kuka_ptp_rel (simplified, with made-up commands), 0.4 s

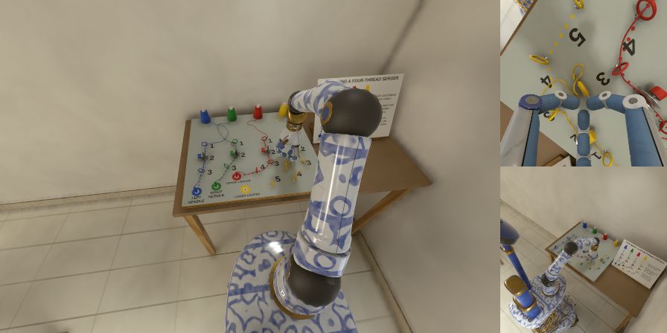R joints 20 34 14 91 -9 63 -21, 527 -84 827, -12 2 -99, 95 30 -10, 13, tips 0 -15 132, 11 6 131, -13 7 131. Torso joints 408. Base. Head -6 51. Camera 16 142 1426, 62 -7 -78, -11 -99 0

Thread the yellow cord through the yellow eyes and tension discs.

PTP_REL {A1 2.29, A2 1.59, A3 3.28, A4 -0.72, A5 -2.48, A6 -1.72, A7 -14.34}
GRIP(10.5)
SET_index({index_x -1.5, index_y -0.6, index_z -0.9})
SET_middle({middle_x 1.5, middle_y -0.3, middle_z -0.6})
